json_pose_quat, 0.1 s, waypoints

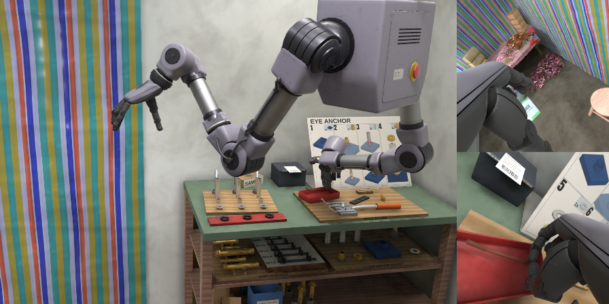R 344 -414 47, -6 -8 -99, 64 -77 2, 0, tips 16 39 108, 21 53 110, 5 45 63, -12 42 56, -28 40 51. L 507 353 383, 5 0 -100, -68 -73 -4, 96, tips 15 12 123, 26 -105 124, 5 -106 125, -16 -106 122, -40 -102 103. Base. Camera -596 1169 704, 65 -70 -28, -73 -69 3
{"right": {"position": [0.344, -0.414, 0.047], "rotation": [0.028, 0.939, 0.340, -0.042], "gripper": 0.000, "thumb": [0.016, 0.039, 0.108], "index": [0.021, 0.053, 0.110], "middle": [0.005, 0.045, 0.063], "ring": [-0.012, 0.042, 0.056], "little": [-0.028, 0.040, 0.051]}, "left": {"position": [0.507, 0.353, 0.383], "rotation": [0.010, -0.931, 0.365, -0.024], "gripper": 0.096, "thumb": [0.015, 0.012, 0.123], "index": [0.026, -0.105, 0.124], "middle": [0.005, -0.106, 0.125], "ring": [-0.016, -0.106, 0.122], "little": [-0.040, -0.102, 0.103]}, "base": [0.000, 0.000, 0.000]}

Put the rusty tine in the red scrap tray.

{"right": {"position": [0.344, -0.414, 0.026], "rotation": [0.027, 0.941, 0.336, -0.037], "thumb": [0.017, 0.044, 0.105], "index": [0.021, 0.047, 0.106], "little": [-0.027, 0.040, 0.051]}}
